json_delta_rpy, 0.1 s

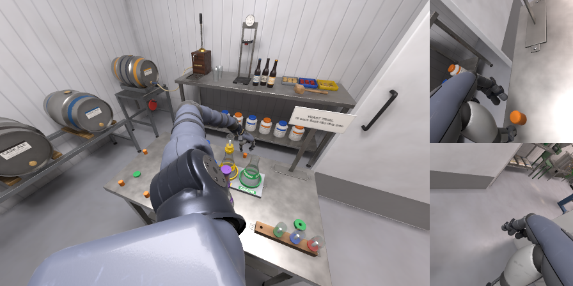R 516 -82 444, 0 0 -100, 100 0 0, 96, tips 15 -12 123, 21 106 124, 4 106 125, -13 107 122, -28 104 102. L 437 660 73, 0 0 -100, -100 8 0, 42, tips 15 -18 125, 23 -75 126, 6 -75 125, -10 -40 66, -21 -39 60. Head 75 41. Camera 73 82 694, 20 73 -66, 96 -27 0

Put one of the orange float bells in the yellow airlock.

{"left": {"position": {"x": 0.1, "y": 0.0, "z": -8.0}, "grip": 0.43, "index": {"index_x": -0.1, "index_y": 2.8, "index_z": 0.0}}}
